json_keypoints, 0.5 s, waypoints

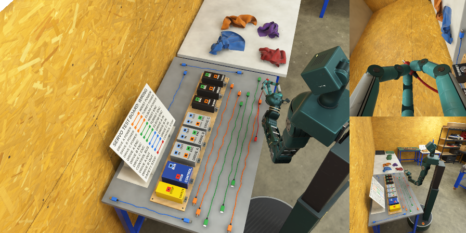R 476 -372 195, 83 -51 21, 51 57 -64, 4, tips 0 -3 146, 12 7 151, -12 7 150. Base. Camera -207 841 1556, 49 -38 -78, -66 -75 -5
{"arm": {"points": [375.6, -311.0, 169.6, 469.6, -379.0, 202.5, 481.7, -365.5, 187.4], "thumb": [0.0, -3.3, 145.9], "index": [11.6, 6.7, 150.5], "middle": [-11.8, 6.8, 150.5]}, "base": [0.0, 0.0, 0.000]}

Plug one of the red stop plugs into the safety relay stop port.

{"arm": {"points": [373.0, -306.1, 163.5, 457.5, -358.8, 231.2, 468.9, -343.2, 226.2], "thumb": [0.0, -2.2, 145.5], "index": [-11.4, -2.3, 135.5], "middle": [11.2, -1.2, 135.5]}, "base": [-0.1, 0.0, 0.000]}
